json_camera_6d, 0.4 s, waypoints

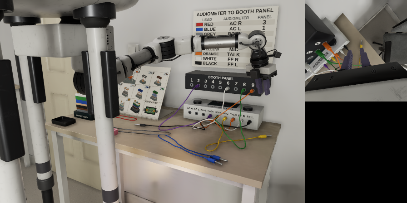R 468 -44 1051, 30 87 40, 49 22 -84, 23. Base. Camera 438, -1 -97 -26
{"arm": {"position": [0.468, -0.044, 1.051], "rotation": [0.818, -0.447, 0.363, 0.492, 0.216, -0.843], "gripper": 0.023}, "base": [0.000, 0.000, 0.000]}

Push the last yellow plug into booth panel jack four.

{"arm": {"position": [0.489, 0.039, 1.042], "rotation": [0.920, -0.377, 0.107, 0.210, 0.242, -0.947], "gripper": 0.023}, "base": [0.000, 0.000, 0.000]}
